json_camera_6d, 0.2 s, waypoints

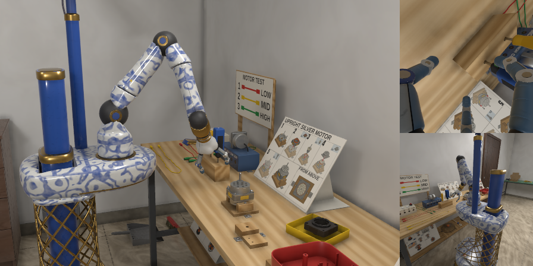R 52 120 1763, 23 67 70, 69 -62 37, 108, tips 0 -62 146, 54 31 147, -54 31 147. Base. Camera 656, 0 -97 -25
{"arm": {"position": [0.052, 0.120, 1.763], "rotation": [-0.687, -0.397, 0.609, 0.689, -0.623, 0.371], "gripper": 0.108, "thumb": [0.000, -0.062, 0.146], "index": [0.054, 0.031, 0.147], "middle": [-0.054, 0.031, 0.147]}, "base": [0.000, 0.000, 0.000]}

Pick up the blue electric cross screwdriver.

{"arm": {"position": [0.038, 0.041, 1.731], "rotation": [-0.624, -0.401, 0.671, 0.756, -0.529, 0.386], "gripper": 0.094, "thumb": [0.000, -0.055, 0.146], "index": [0.046, 0.027, 0.147], "middle": [-0.048, 0.027, 0.147]}, "base": [0.000, 0.001, 0.000]}
